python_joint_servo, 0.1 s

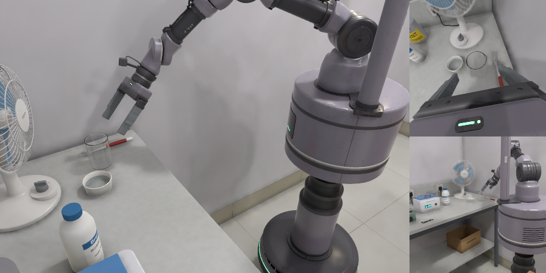R joints -9 60 74 65 31 71, 710 223 930, 46 51 -72, 74 -67 0, 110. Torso joints 174. Camera 257 1013 1433, 17 -82 -54, -98 -20 -1
arm.servo_j([-0.158, 1.051, 1.299, 1.127, 0.549, 1.245])
arm.gripper.move(0.110)
torso.move(0.174)

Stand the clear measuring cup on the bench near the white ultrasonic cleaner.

arm.servo_j([-0.180, 1.134, 1.192, 1.097, 0.537, 1.304])
